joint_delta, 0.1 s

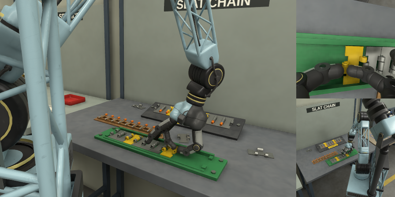R joints 80 31 14 120 4 42 -119, 286 -438 26, 8 27 -96, 66 71 25, 4, tips 0 -15 159, 30 94 177, 0 12 161, -30 95 176. Torso joints 504. Camera -375 -205 394, 95 -19 -26, -19 -98 2

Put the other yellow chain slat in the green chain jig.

R497499502504501496503497t500516490i500500500m500475483r500500500
